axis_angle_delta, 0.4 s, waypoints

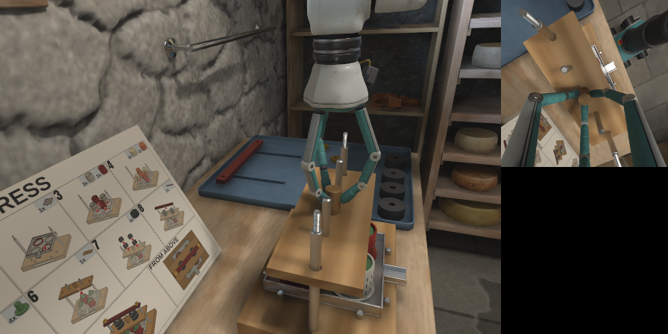R 468 -13 179, -2 0 -100, -48 88 1, 19, tips 0 -17 198, 15 9 199, -11 7 198. Base. Camera 432 450 453, 31 -85 -43, -95 -31 -6

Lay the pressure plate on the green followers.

position: 0.0 0.0 -1.1; rotation: 0.36 -0.71 -0.60 0.7; gripper: 1.6; thumb: 0.0 1.6 -0.6; index: -2.2 -1.5 -1.0; middle: 2.0 -1.1 -0.9
